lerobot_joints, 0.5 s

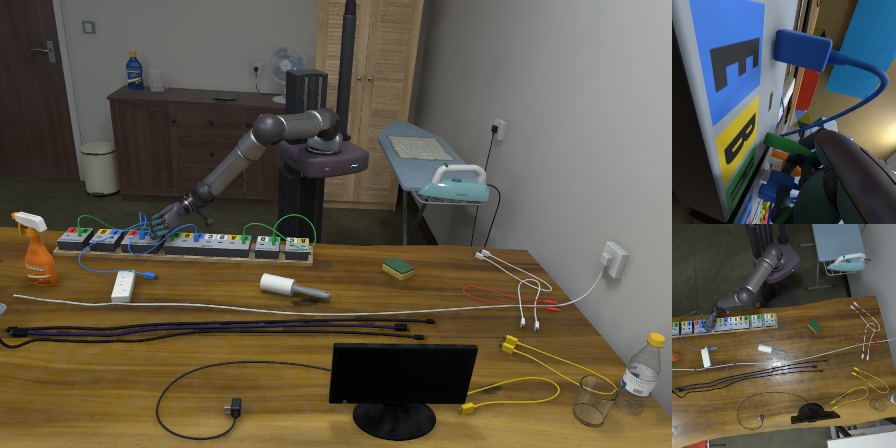R joints 62 83 -41 87 -10 -57 -27, 78 -672 828, -37 -81 -46, 91 -42 1, 3, tips 16 34 107, 19 58 109, 7 46 63, -10 44 56, -22 42 51. Torso joints 735. Base. Camera 1684 -979 1647, -75 49 -43, 52 85 7
{"j1.pos": 61.8, "j2.pos": 82.6, "j3.pos": -40.7, "j4.pos": 86.5, "j5.pos": -10.3, "j6.pos": -56.9, "j7.pos": -26.8, "grip.pos": 3, "thumb_x.pos": 16.5, "thumb_y.pos": 33.9, "thumb_z.pos": 106.7, "index_x.pos": 18.7, "index_y.pos": 57.9, "index_z.pos": 109.5, "middle_x.pos": 6.6, "middle_y.pos": 45.6, "middle_z.pos": 62.5, "ring_x.pos": -10.0, "ring_y.pos": 43.5, "ring_z.pos": 55.8, "little_x.pos": -21.8, "little_y.pos": 42.1, "little_z.pos": 50.6, "t1.pos": 735.4, "forward.pos": 0.0, "left.pos": 0.0, "turn_left.pos": 0.0}

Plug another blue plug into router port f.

{"j1.pos": 61.7, "j2.pos": 83.3, "j3.pos": -40.4, "j4.pos": 87.1, "j5.pos": -9.6, "j6.pos": -57.7, "j7.pos": -27.4, "grip.pos": 0, "thumb_x.pos": 20.4, "thumb_y.pos": 57.6, "thumb_z.pos": 91.6, "index_x.pos": 23.2, "index_y.pos": 34.8, "index_z.pos": 91.4, "middle_x.pos": 6.6, "middle_y.pos": 45.5, "middle_z.pos": 62.6, "ring_x.pos": -10.1, "ring_y.pos": 43.6, "ring_z.pos": 56.0, "little_x.pos": -21.3, "little_y.pos": 41.5, "little_z.pos": 50.5, "t1.pos": 735.2, "forward.pos": 0.0, "left.pos": 0.0, "turn_left.pos": 0.0}
